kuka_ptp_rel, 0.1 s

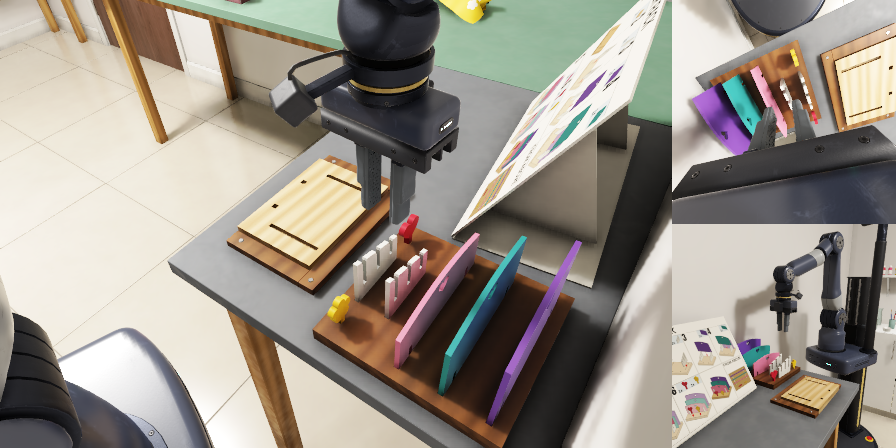R joints -3 14 98 0 69 -11, 417 20 205, -1 -1 -100, -25 97 -1, 24. Torso joints 466. Camera 201 -254 516, 36 62 -70, 83 -55 -6

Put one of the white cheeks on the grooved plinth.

PTP_REL {A1 -1.61, A2 2.65, A3 -0.11, A4 0.18, A5 -2.55, A6 0.04}
